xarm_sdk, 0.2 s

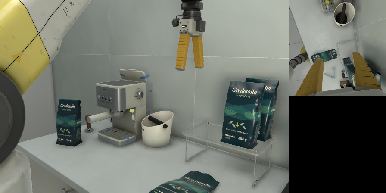R 629 -397 368, 0 0 -100, 70 -72 0, 95. Camera -223 -204 438, 98 -3 -19, -4 -100 0
arm.set_servo_cartesian([629.1, -396.9, 368.3, 179.9, 0.1, 44.2])
arm.set_gripper_position(727)

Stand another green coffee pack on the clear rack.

arm.set_servo_cartesian([651.6, -343.7, 364.3, 180.1, -0.2, 44.2])
arm.set_gripper_position(726)
